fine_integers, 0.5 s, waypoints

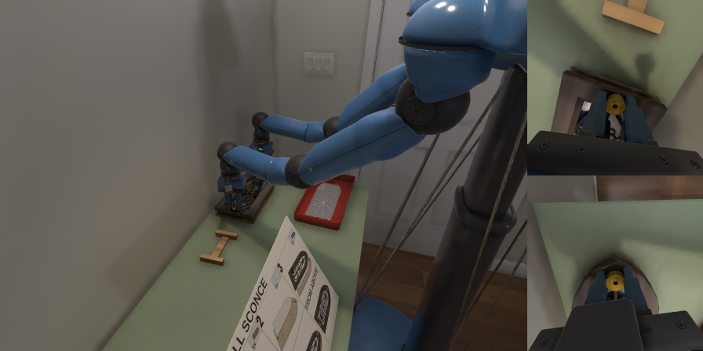R 632 -296 59, 0 0 -100, -98 -21 0, 26. L 624 -2 60, 0 0 -100, 98 20 0, 26. Base. Camera 137 811 766, 35 -78 -53, -92 -38 -4
63152,-29644,5858,24417,-19731,26,2585,62384,-195,5996,-19839,-24351,-11,2598,0,0,0

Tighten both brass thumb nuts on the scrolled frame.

63159,-29648,5809,11868,-29091,36,4085,62418,-200,6045,-29127,-11763,-10,4098,3,6,2
